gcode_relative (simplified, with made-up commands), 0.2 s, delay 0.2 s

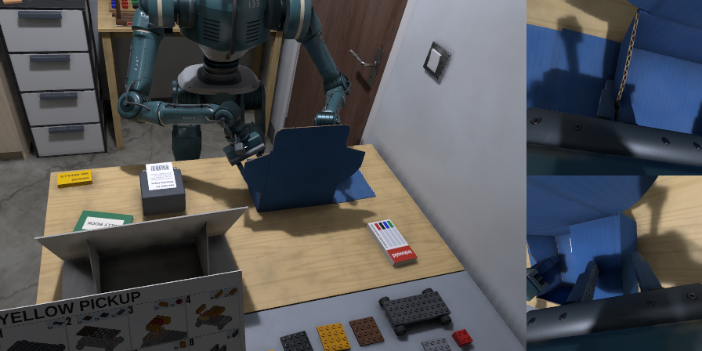R 470 37 89, 33 43 -84, 20 -90 -38, 50. L 459 272 18, 43 2 -90, 4 -100 0, 3. Base. Camera 1380 -254 926, -71 24 -66, 22 97 12

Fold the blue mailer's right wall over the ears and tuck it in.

T1 G91 G1 X0.0 Y0.0 Z0.0 A0.0 B0.0 C0.0 S49.9
T2 G91 G1 X0.0 Y0.0 Z0.0 A0.0 B0.0 C0.0 S0.3
